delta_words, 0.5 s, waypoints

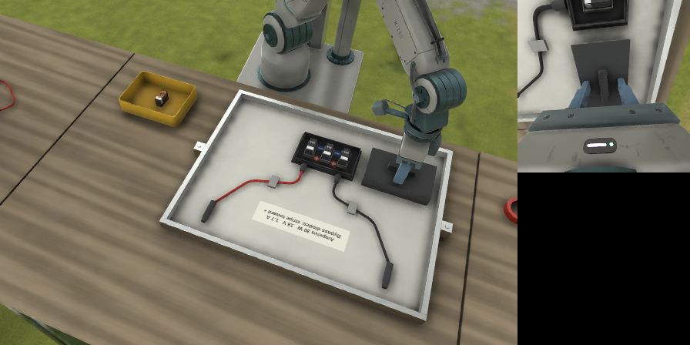R 324 737 552, 0 100 0, 37 0 93, 52. Camera 782, 1 81 59, 100 -2 0

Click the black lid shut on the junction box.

R up 1 close 52
